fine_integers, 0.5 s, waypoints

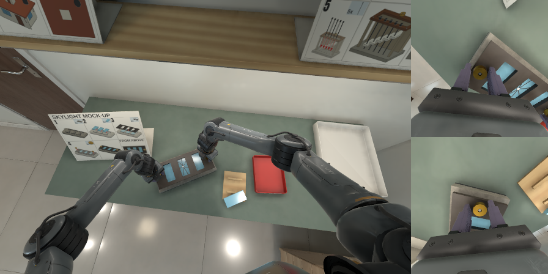R 468 -128 81, 0 0 -100, -90 -43 0, 39. L 463 144 80, 0 0 -100, 42 -91 0, 39. Base. Camera 215 -21 978, 37 -14 -92, -36 -93 0
46804,-12800,8081,26581,-16692,-44,3904,46250,14366,7958,-30668,-6673,-64,3903,0,0,0

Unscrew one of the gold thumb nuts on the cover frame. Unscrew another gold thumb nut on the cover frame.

46724,-12853,8093,14044,-28102,-72,3903,46292,14265,7960,-29648,10249,44,3903,8,24,-1
